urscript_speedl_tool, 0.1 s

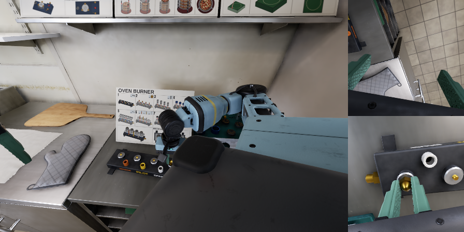R -11 472 323, 0 100 0, -100 0 8, 18. L -316 199 96, 0 100 0, -57 0 -82, 110. Base. Head -55 36. Camera 540, 0 59 81, 100 0 0

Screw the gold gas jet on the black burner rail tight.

speedl(in_tool([0.000, 0.000, 0.000, -0.01, 0.00, 1.97]), a=5) # right
rq_move(255) # right
speedl(in_tool([0.000, 0.000, 0.000, 0.00, 0.00, 0.00]), a=5) # left
rq_move(0) # left
set_base([0.000, 0.000, 0.00])
set_head([0.00, 0.00])
